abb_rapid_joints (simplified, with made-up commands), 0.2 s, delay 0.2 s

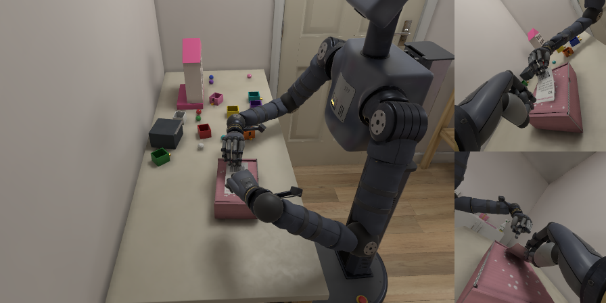R joints 17 30 -35 101 122 -45 -83, 445 14 119, 12 83 -55, 8 54 84, 0, tips 15 42 124, 21 53 125, 4 52 124, -12 50 121, -27 51 109. L joints 9 19 7 114 82 -88 -51, 449 153 128, 15 -48 -87, -27 82 -50, 0, tips 21 -44 80, 18 -47 124, 6 -44 74, -10 -40 67, -22 -38 60. Torso joints 710. Base. Camera 541 875 849, -6 -79 -62, -100 9 -2
T_ROB_R: MoveAbsJ [17.0,29.8,-35.0,101.1,122.1,-45.4,-83.2], v10, fine, tool0;
T_ROB_R: g_MoveTo 0.0;
T_ROB_R: Set_thumb [15.4,41.5,123.8];
T_ROB_R: Set_index [20.9,52.8,124.8];
T_ROB_R: Set_middle [4.5,52.5,124.3];
T_ROB_R: Set_ring [-12.3,49.9,120.6];
T_ROB_R: Set_little [-27.2,51.1,109.4];
T_ROB_L: MoveAbsJ [9.0,19.3,7.3,114.0,81.7,-87.8,-51.2], v10, fine, tool0;
T_ROB_L: g_MoveTo 0.0;
T_ROB_L: Set_thumb [20.8,-43.8,80.3];
T_ROB_L: Set_index [17.6,-47.4,124.4];
T_ROB_L: Set_middle [6.3,-43.7,74.3];
T_ROB_L: Set_ring [-9.7,-40.1,66.5];
T_ROB_L: Set_little [-22.3,-38.3,59.8];
Set_torso [710.3];
Set_base [0.0,0.0,0.0];

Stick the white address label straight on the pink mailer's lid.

T_ROB_R: MoveAbsJ [13.9,28.8,-32.5,97.6,124.5,-49.3,-89.1], v80, fine, tool0;
T_ROB_R: Set_thumb [16.4,49.8,121.1];
T_ROB_R: Set_index [20.7,46.7,122.6];
T_ROB_R: Set_middle [4.7,48.0,121.8];
T_ROB_R: Set_ring [-12.3,49.7,121.1];
T_ROB_R: Set_little [-27.2,51.0,109.4];
T_ROB_L: MoveAbsJ [10.8,13.3,0.3,103.8,83.5,-87.0,-63.6], v300, fine, tool0;
T_ROB_L: Set_thumb [21.5,-43.8,80.3];
T_ROB_L: Set_index [17.3,-47.1,124.2];
T_ROB_L: Set_middle [6.3,-43.4,74.2];
T_ROB_L: Set_ring [-9.9,-40.5,67.0];
T_ROB_L: Set_little [-22.5,-38.5,59.7];
Set_torso [708.7];
